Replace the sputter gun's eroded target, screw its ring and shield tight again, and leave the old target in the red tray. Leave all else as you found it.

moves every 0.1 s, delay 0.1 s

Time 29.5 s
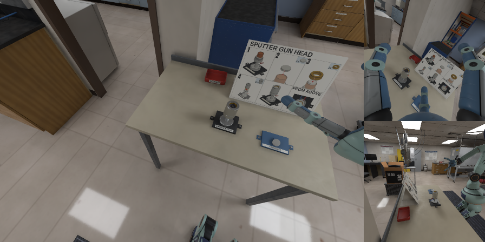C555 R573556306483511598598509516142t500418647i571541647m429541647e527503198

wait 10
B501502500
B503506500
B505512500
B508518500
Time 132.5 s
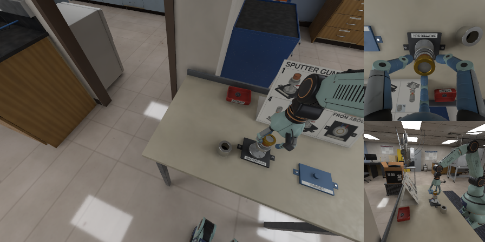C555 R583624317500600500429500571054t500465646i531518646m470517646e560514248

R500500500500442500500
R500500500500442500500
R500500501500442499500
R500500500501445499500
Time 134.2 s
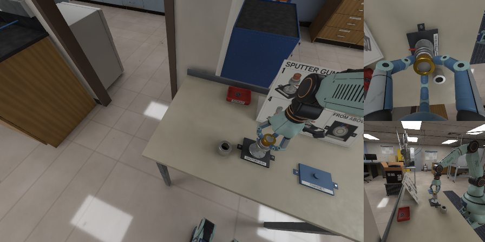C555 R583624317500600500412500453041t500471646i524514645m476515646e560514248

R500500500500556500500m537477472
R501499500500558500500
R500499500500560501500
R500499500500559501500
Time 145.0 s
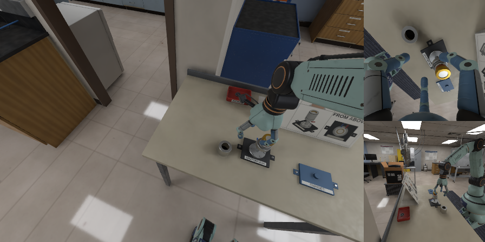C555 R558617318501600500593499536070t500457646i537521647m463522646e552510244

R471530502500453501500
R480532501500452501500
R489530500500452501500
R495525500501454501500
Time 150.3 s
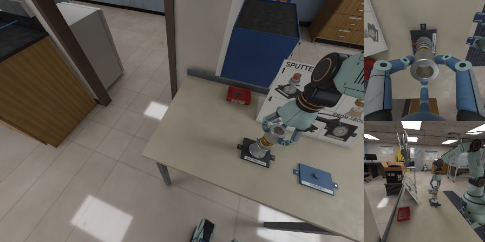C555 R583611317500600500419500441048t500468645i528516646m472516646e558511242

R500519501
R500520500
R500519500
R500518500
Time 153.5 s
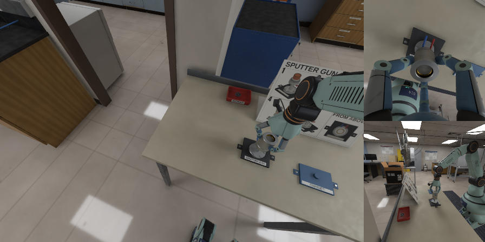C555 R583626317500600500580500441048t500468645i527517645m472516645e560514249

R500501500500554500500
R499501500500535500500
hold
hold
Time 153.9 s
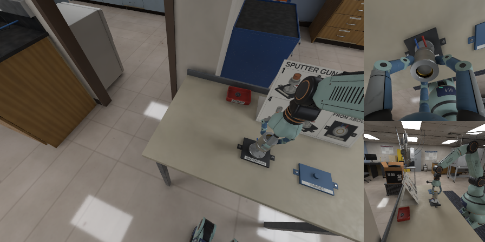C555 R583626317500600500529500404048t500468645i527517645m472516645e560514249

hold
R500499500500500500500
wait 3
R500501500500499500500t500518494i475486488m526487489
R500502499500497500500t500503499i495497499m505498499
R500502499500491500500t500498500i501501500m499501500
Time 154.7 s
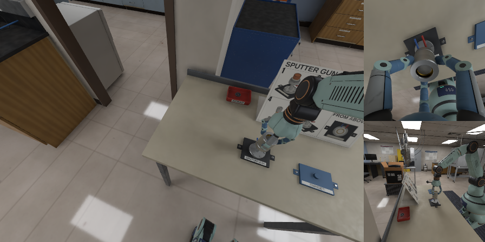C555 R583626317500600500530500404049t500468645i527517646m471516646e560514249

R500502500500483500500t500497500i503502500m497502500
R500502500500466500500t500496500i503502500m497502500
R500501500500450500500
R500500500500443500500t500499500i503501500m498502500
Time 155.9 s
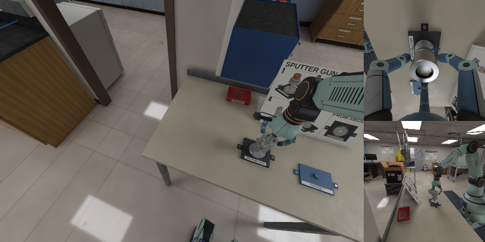C555 R583626317500600500570500572065t500460647i535521647m465521647e560514249

R500500500500441500500
R500500500500441500500
R500500500500441500500
R500500500500442500500
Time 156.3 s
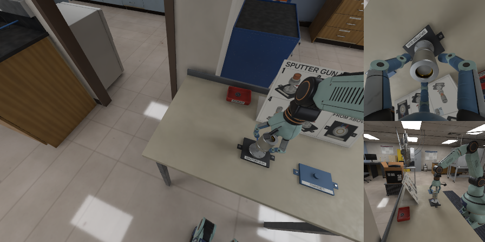C555 R583626317500600500487500599065t500460647i535521647m465521647e560514248

R500500500500442499500
R500500500500441499500
R500500500500442500500
R500500500500442500500
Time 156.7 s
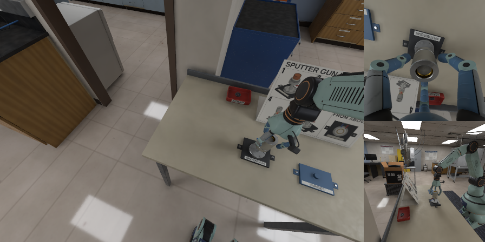C555 R583626317500600500415500552065t500460647i535521647m465521647e560514249

R500500500500441500500
R500500500500441500500
R500500500500445500500
R500499500500466500500
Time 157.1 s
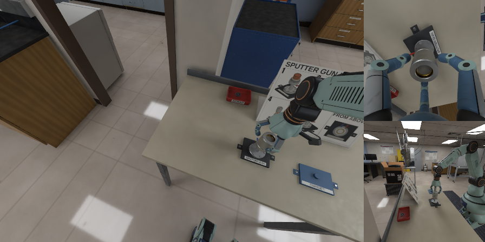C555 R583626317500600500406500466065t500460647i535521647m465521647e560514249

hold
R500500500
R500500500501500500500
hold
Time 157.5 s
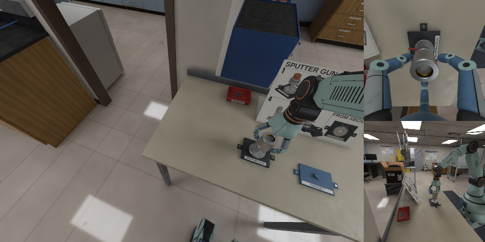C555 R583626317500600500420499440065t500460647i535521647m465521647e560514249

hold
Rt500505500i496497500m505497500
R500501500500501500500
R500500500500502500500t500505500i496497500m505497500
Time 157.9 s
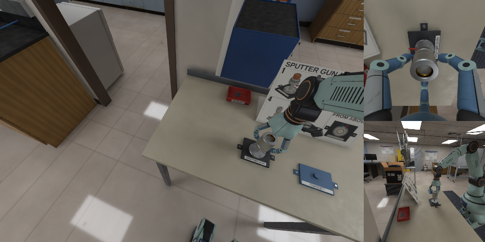C555 R583626317500600500420500439062t500461647i534520647m466520647e560514248

R500500500500504500500t500505500i495497500m505497500
R500500500500509500500t500505500i495497500
R500500500499517500500t500513496i483491494m517490494
R500500500499534500500t500526489i468482483m532481482
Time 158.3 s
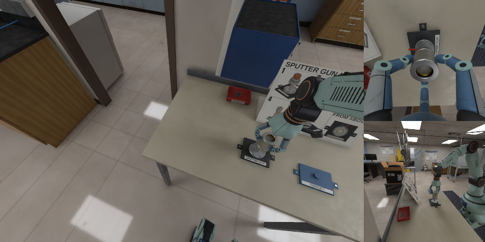C555 R583626317500600500414500449052t500466647i530517647m471517647e560514249

R500500500500550500500t500532484i462478475m538477474
R500500500500557500500t500529487i465481479m535479479
R500500500500558500500t500527488i466482480m533479480
R499499500500559500500m532479480
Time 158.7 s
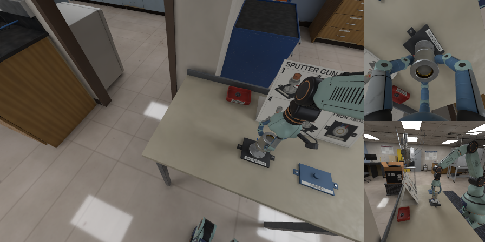C555 R583626317500600500400500509048t500468646i529515646m473517646e560514249

R499499500500558500500t500526488i466483481
R500500500500558501500
R500499500500559501500
R500499500500560500500t500528487i465482479m534478478
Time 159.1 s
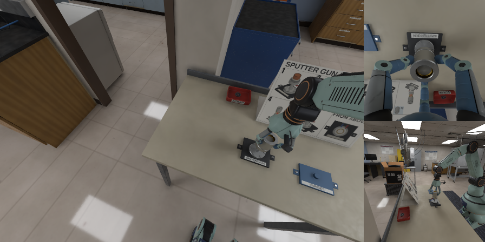C555 R583626317500600500444500583048t500468646i528516646m472517646e560514249

R500499500500559500500t500529487i463481478m535477477
R500499500500558500500
R500499500500559501500
R500499500500560501500
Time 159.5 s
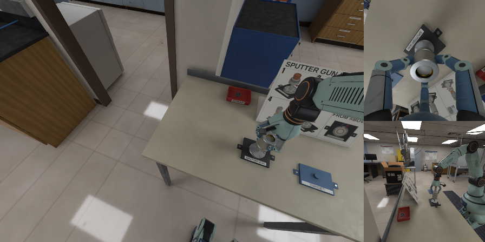C555 R583626317500600500530500595048t500468646i528516646m472517646e560514249

R500499500500559500500
R500499500500558500500
R500499500500559500500
R500499500500559500500
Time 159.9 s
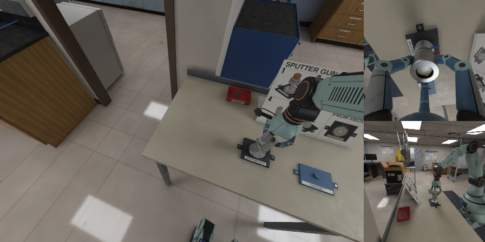C555 R583626317500600500593500536048t500468646i528516646m472517646e560514249

R500499500500558500500i464482479m535477478
R500499500500558500500
R500499500501559500500
R500499500501558500500
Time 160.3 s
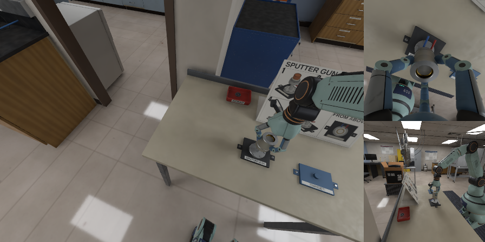C555 R583627317500600499586499449048t500468646i528516646m472517646e560514249

R500499499500555500500
R500499500500535500500
hold
hold
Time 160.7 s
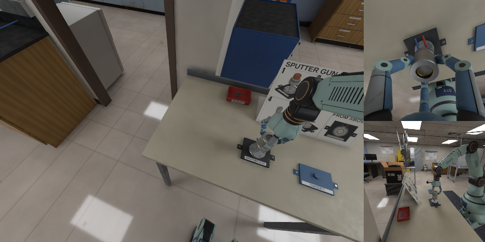C555 R583627317500600500530500405048t500468646i528516646m472517646e560514249

R500499500500500500500
Rt500522491i471486486m527482486
R500499499500499500500t500508498i490495497m510493497
R500499499500497500500t500499500i501500500m499500500
R500500500500492500500t500497500i503501500m498502500
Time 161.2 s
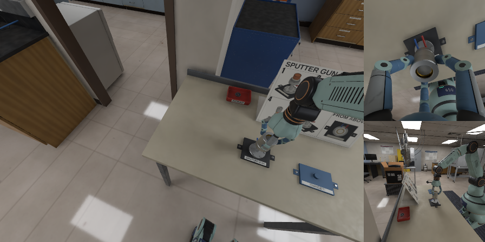C555 R583626317500600500531500405051t500466646i529517646m471517647e560514249

R500500500500484500500t500496500i504502500m497503500
R499500500500466500500t500494500i506503500m495503500
R500500500501449500500i504503500
R500500500501443500500
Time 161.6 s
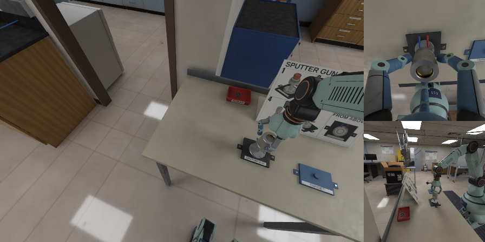C555 R583626317500600500564500423061t500461646i534519646m467520647e560514249

R500500500500441500500
R500500500500442500500
R500500500500442500500
R500500500500441500500
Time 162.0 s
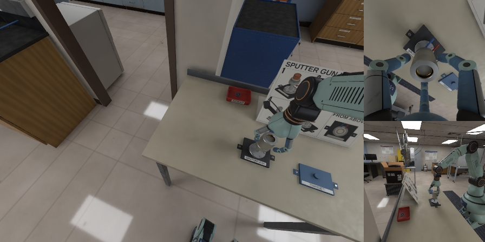C555 R583626317500600500600500501065t500459646i535520646m465520647e560514249

R500500500500441500500
R500500500500442500500
R500500500500442500500
R500500500500441500500
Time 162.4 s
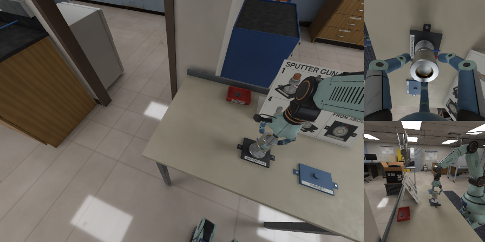C555 R583626317500600500562500579065t500459646i535520646m465520647e560514249

R500500500500441500500
R500500500500441500500
R500500500501441500500
R500500500501441500500
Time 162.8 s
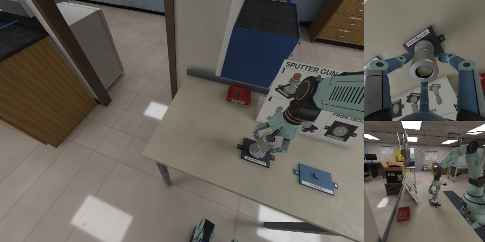C555 R583626317500600500477500597065t500459646i535520646m465520647e560514249

R500500500500442499500
R500500500500442499500
R500500500500441500500
R500500500500440500500
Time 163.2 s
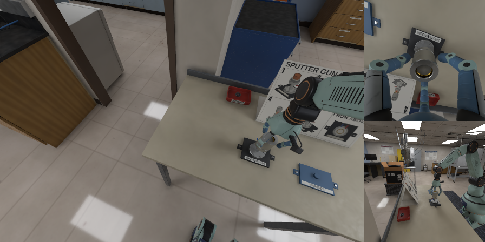C555 R583626317500600500410500543065t500459646i535520646m465520647e560514249

R500500500500441500500
R500500500500442500500
R500500500500446499500
R500500500501467499500
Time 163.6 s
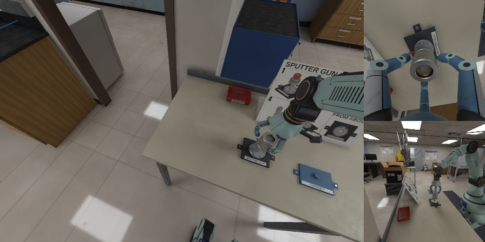C555 R583626317500600500410500457065t500459646i535520646m465520647e560514249

R500500500500488500500
hold
hold
Rt500505500i495497500m504497500
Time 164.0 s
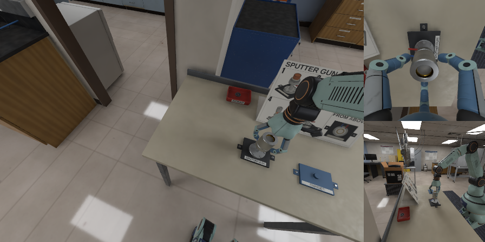C555 R583626317500600500420500440065t500459646i535520646m465520647e560514249

R500500500500502500500t500510500i491495500
R500500500500503500500t500504500i496498500m504497500
R500500500500504500500t500504500i496497500m505498500
R500500500500508500500t500499500i501500500m505498500
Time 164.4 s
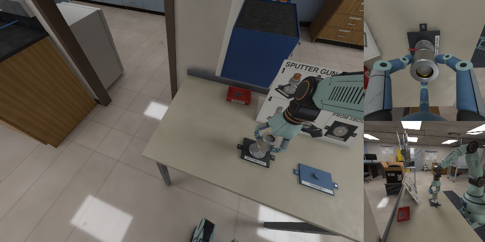C555 R583626317500600500418500442054t500465647i530518647m469518647e560514249

R500500500500516500500t500506499i492495498m508496498
R500500500500534500500t500520493i474486489m524485489
R500500500500550500500t500533485i460479475m537477476
R500500500500558500500t500535482i458477471m540475472
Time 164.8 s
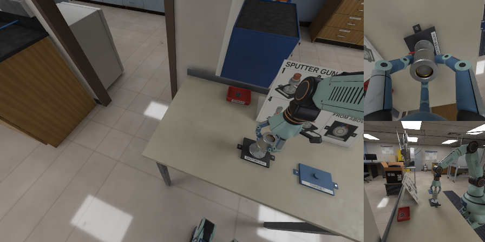C555 R583627317500600500403500477049t500467646i529516646m472517646e560514249

R500499500500559500500t500533483i460478473m538476474
R500499500500559500500t500532484i461478474m537476475
R500499500500559500500t500531485i462478475
R500499500500558500500
